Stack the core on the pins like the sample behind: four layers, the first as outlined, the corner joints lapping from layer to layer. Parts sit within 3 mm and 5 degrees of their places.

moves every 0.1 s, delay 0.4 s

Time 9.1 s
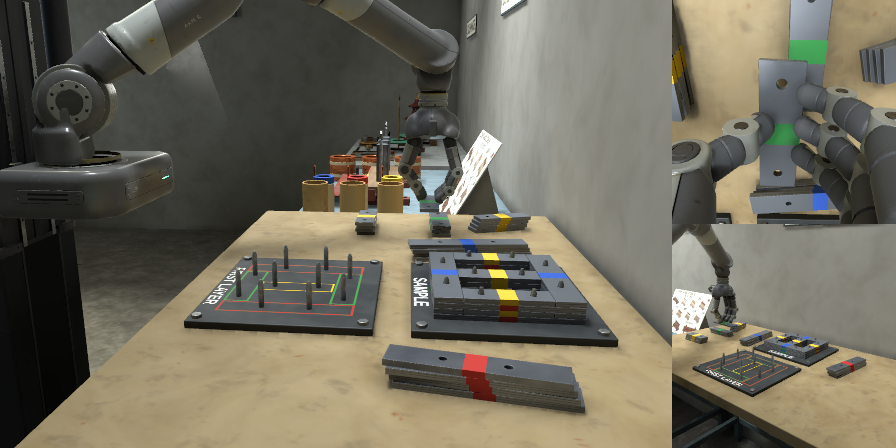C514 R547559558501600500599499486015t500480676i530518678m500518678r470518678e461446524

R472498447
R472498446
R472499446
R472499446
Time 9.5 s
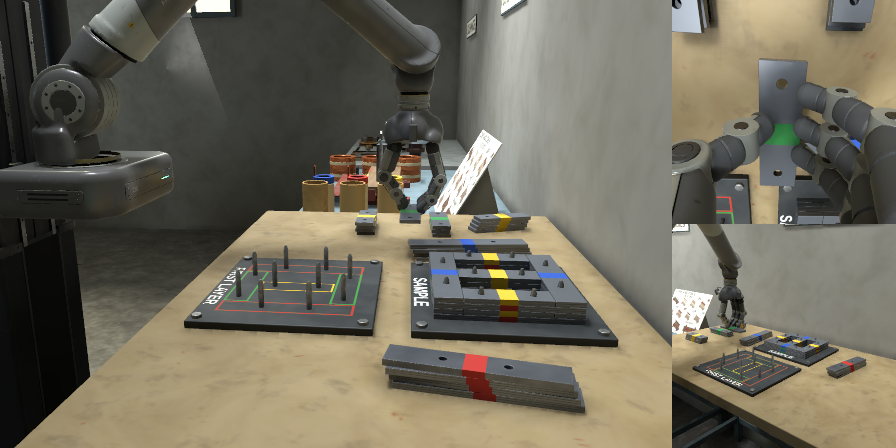C514 R534559535501600500599499486015t500480676i530518678m500518678r470518678e451435512

R472498447
R472498447499499501500
R474499450
R477499454
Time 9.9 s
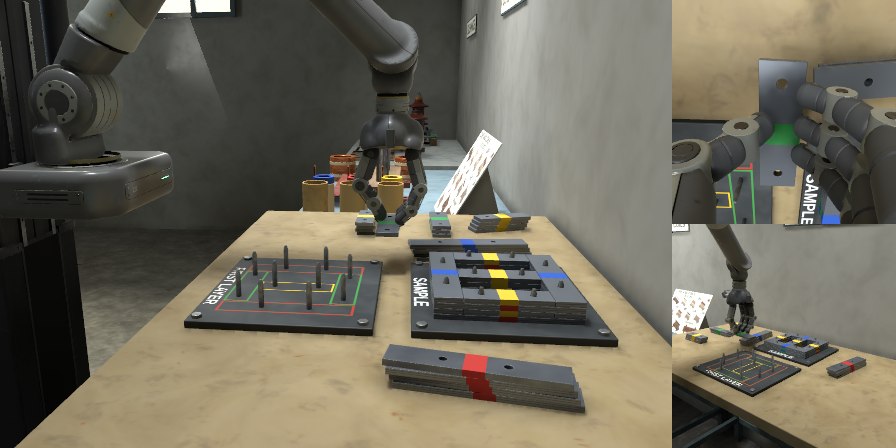C514 R521559511501600500599499486015t500480676i530518678m500518678r470518678e442428503

R481499464
R486500474
R492502486
R496505494
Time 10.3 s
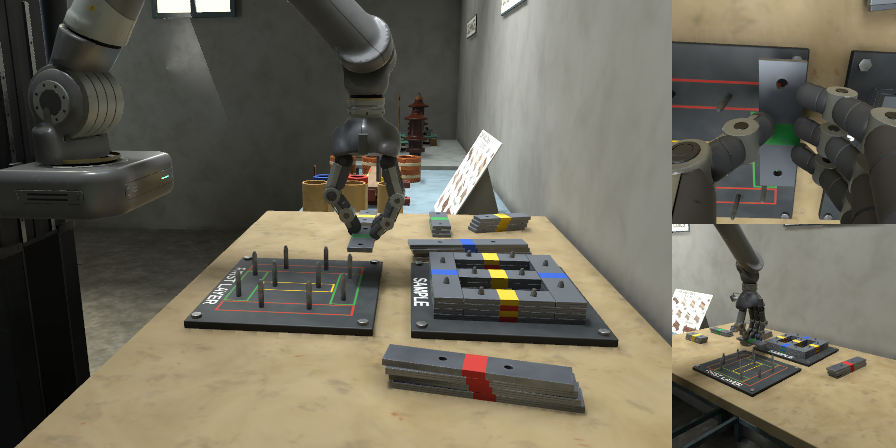C514 R509559489501600500599499487015t500480676i530518678m500518678r470518678e434424496

R499503498
R500500499
hold
hold
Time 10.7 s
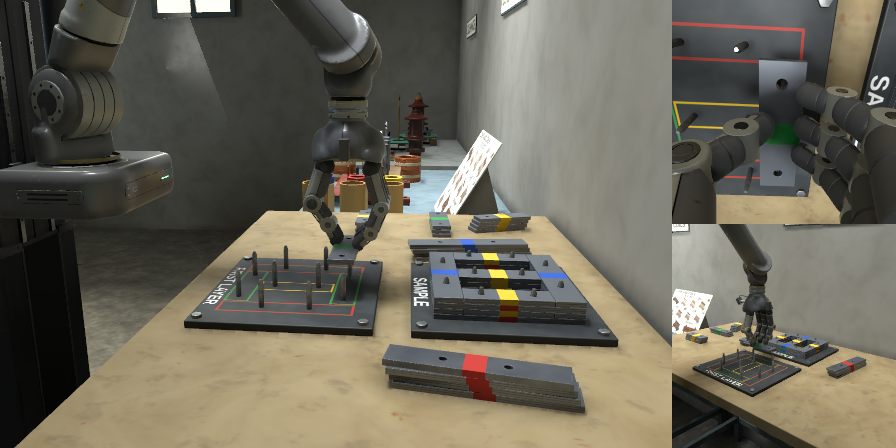C514 R503560479500600500599500487015t500480676i530518678m500518678r470518678e432424494

R501499497
R502499494
R502499492
R502500493
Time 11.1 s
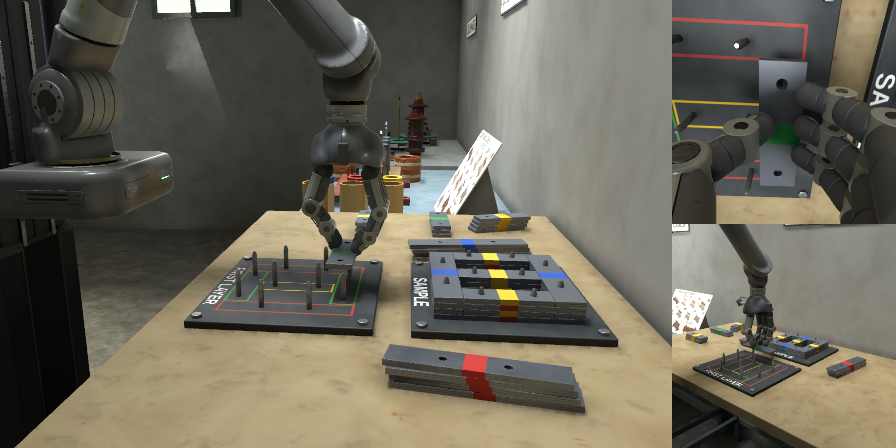C514 R503561478500600500599500487015t500480676i530518678m500518678r470518678e432424494

R501501496
R500503499
R500505500
R500507500
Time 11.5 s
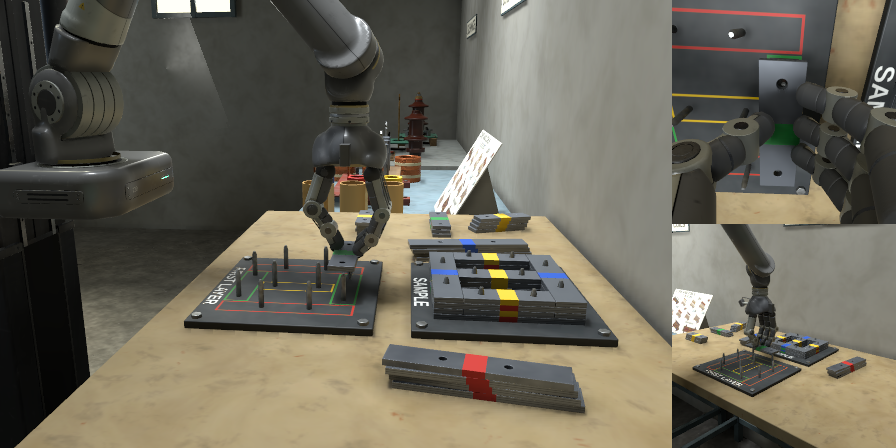C514 R504561475500600500599500487015t500480676i530518678m500518678r470518678e433425492

R500508500
R500510500
R500512500
R501514500
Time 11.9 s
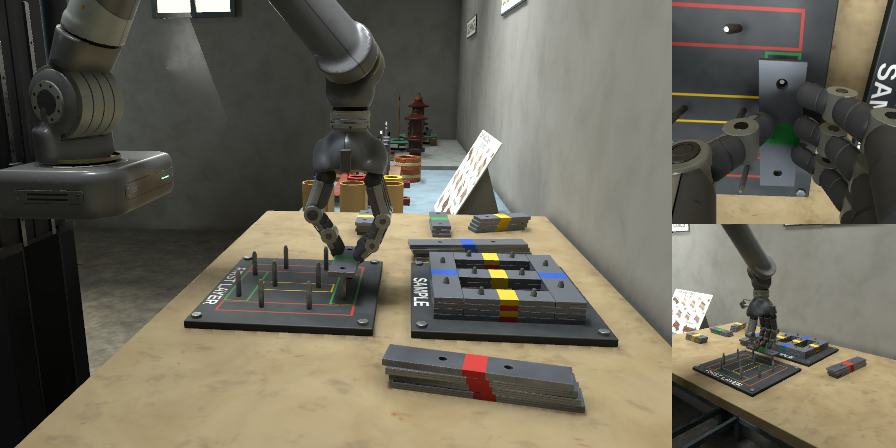C514 R504564475500600500599500487015t500480676i530518678m500518678r470518678e435426491

R501513500
R501511500
R500507500
R500504500
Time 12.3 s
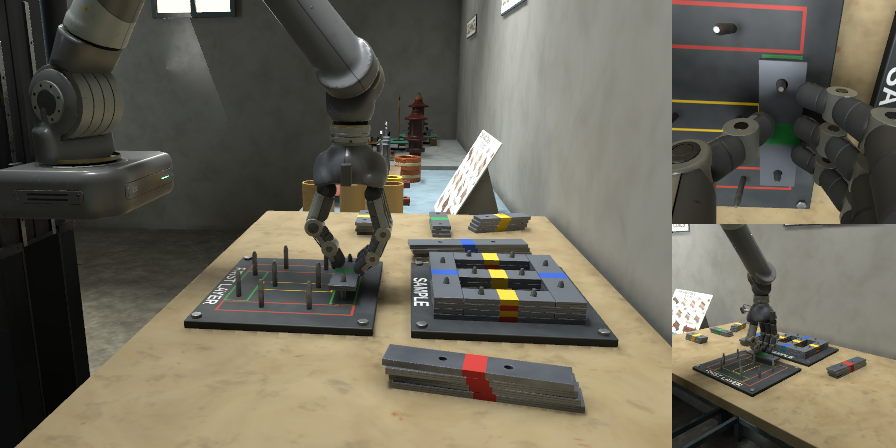C514 R504569475500600500599500487015t500479676i530518678m500518678r470518678e438428490

hold
hold
R500501500t500519492i500491497m500490497r500490497
Rt500511495i500496498m500495498r500495498
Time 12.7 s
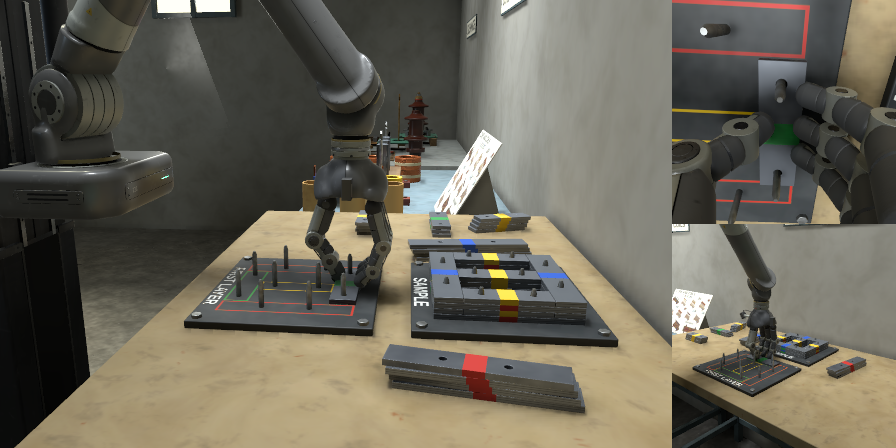C514 R504573475500600500599500487015t500479676i530518678m500518678r470518678e441430490

R500500500t500501499i500501500m500501500r500501500
R500499500t500498500i500503500m500503500r500503500
R500493500t500497500
R500486500
R500477500
R501471501
R503476506t500501500
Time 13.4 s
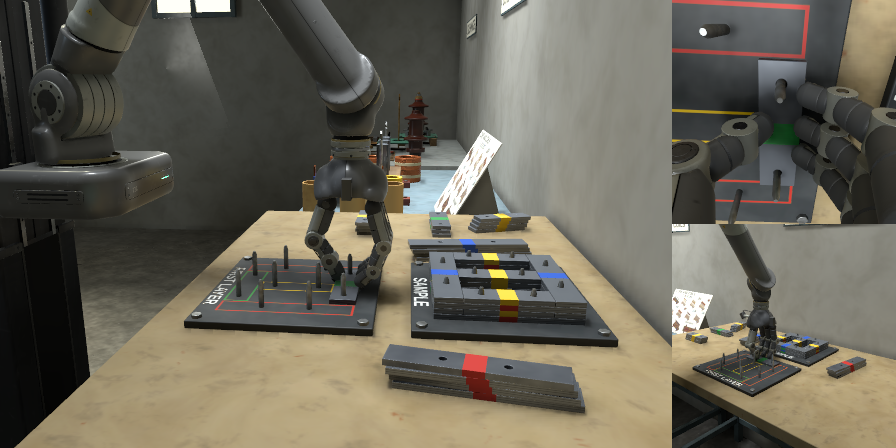C514 R504572475500600500599500487018t500478676i530520678m500520678r470520678e440429490

R506485514t500501500
R513494525
R518499536
R522500545
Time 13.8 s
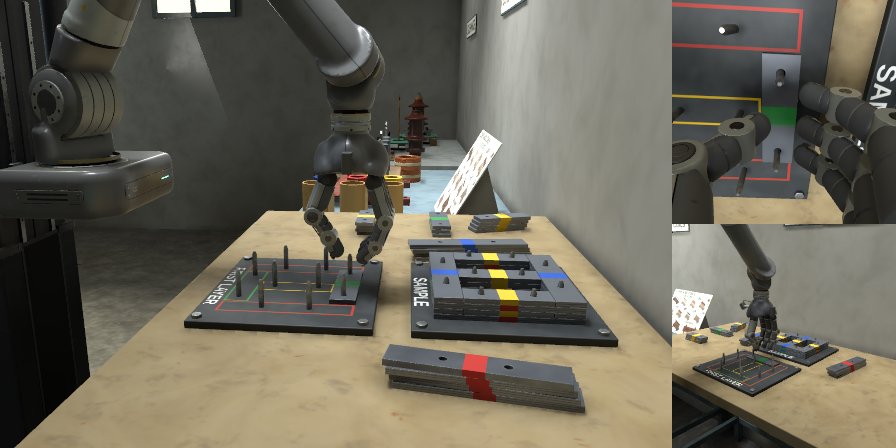C514 R505561476500600499599500487021t500476676i530521678m500521678r470521678e434425493

R525500551
R527500554e518510514
R527500555e519511515
R527500554
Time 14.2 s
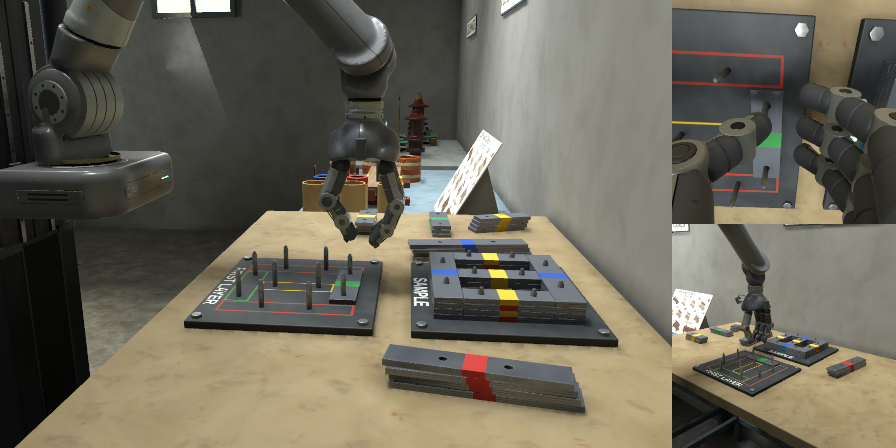C514 R513560491500600499599500487020t500477676i530521678m500521678r470521678e438426498

R527500555
R527500555
R526500554
R526500554
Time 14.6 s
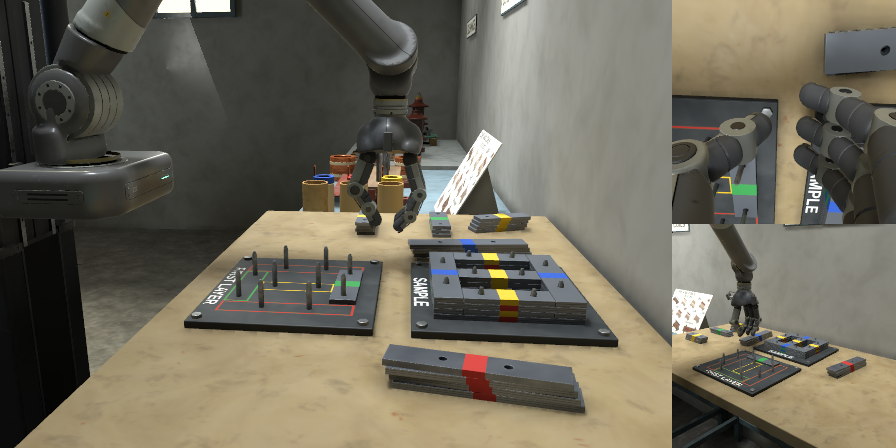C514 R525560515499600499599500487020t500477676i530521678m500521678r470521678e447431505

R527500555
R527500555501500499500
R527500554
R526500553
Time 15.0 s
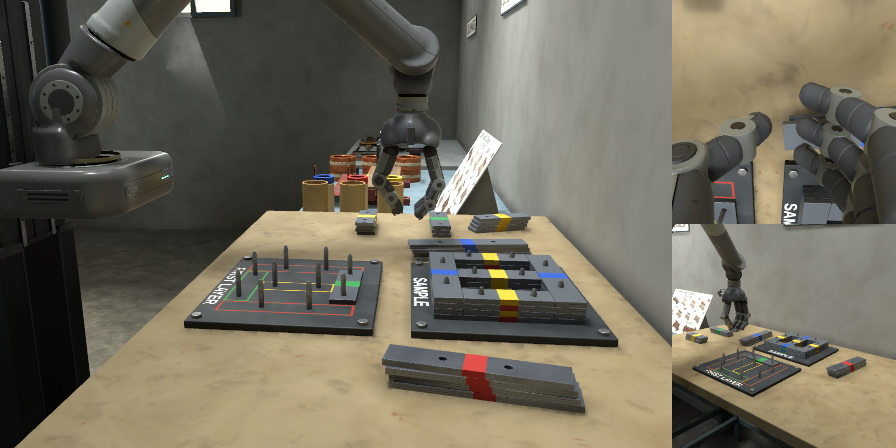C514 R537560539499600499599501487020t500477676i530521678m500521678r470521678e456440516

R526500552
R523500546500501499500
R518501537
R512504525
